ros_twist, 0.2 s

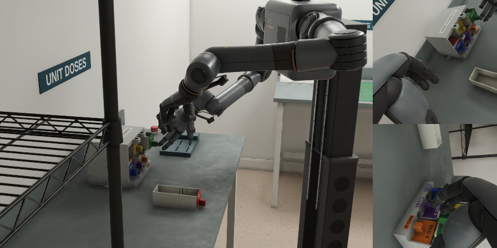R 485 -168 112, 62 -28 -74, 41 91 0, 72, tips 17 2 123, 28 90 124, 6 91 125, -13 40 67. L 522 290 311, 1 1 -100, -58 81 1, 72, tips 17 -2 124, 28 -91 125, 6 -91 124, -13 -40 66. Base. Camera 764 1594 771, -19 -93 -31, -98 20 0

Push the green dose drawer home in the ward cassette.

right_twist: {linear: {x: 0.000, y: -0.002, z: -0.001}, angular: {x: -0.01, y: -0.03, z: 0.00}}
right_gripper: {position: 0.072}
right_thumb: {thumb_x: 0.000, thumb_y: 0.000, thumb_z: 0.000}
right_index: {index_x: 0.000, index_y: 0.000, index_z: 0.000}
right_middle: {middle_x: 0.000, middle_y: 0.000, middle_z: 0.000}
right_ring: {ring_x: 0.000, ring_y: 0.000, ring_z: 0.000}
left_twist: {linear: {x: 0.000, y: 0.000, z: 0.000}, angular: {x: 0.00, y: 0.00, z: 0.00}}
left_gripper: {position: 0.072}
left_thumb: {thumb_x: 0.000, thumb_y: 0.000, thumb_z: 0.000}
left_index: {index_x: 0.000, index_y: 0.000, index_z: 0.000}
left_middle: {middle_x: 0.000, middle_y: 0.000, middle_z: 0.000}
left_ring: {ring_x: 0.000, ring_y: 0.000, ring_z: 0.000}
cmd_vel: {linear: {x: 0.000, y: 0.000}, angular: {z: 0.00}}
